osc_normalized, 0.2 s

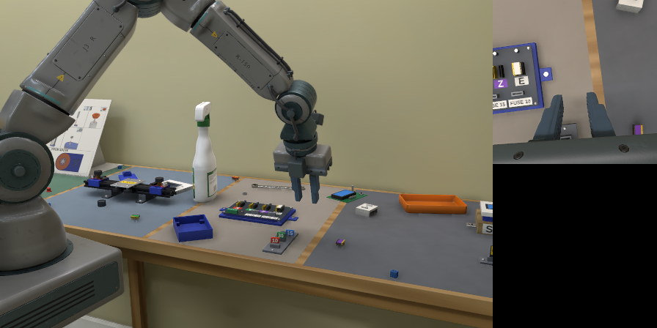R 529 -310 76, 34 5 -94, 13 -99 0, 27. Base. Camera -357 -737 382, 81 53 -23, 55 -84 -1

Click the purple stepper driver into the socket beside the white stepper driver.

[-0.087, -0.182, -0.008, 0.015, -0.197, -0.024, 0.51, 0.000, 0.000, 0.000]
